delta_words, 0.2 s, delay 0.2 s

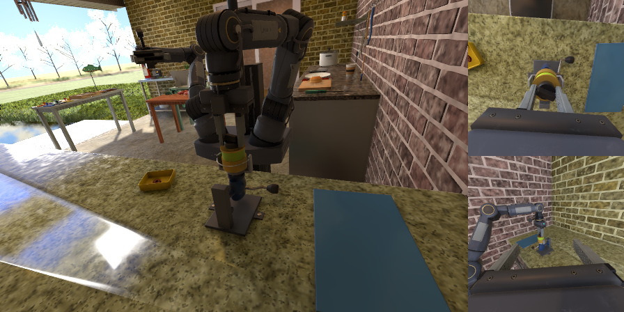R -309 -7 880, 47 9 -88, -88 -4 -48, 110. L -27 191 468, -1 100 0, 91 1 -41, 37. Base. Camera 385, -5 45 89, 99 11 0

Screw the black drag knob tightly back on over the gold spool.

R right 0 tipaway 0 L up 1 near 1 tipaway 0 open 12 B500500500
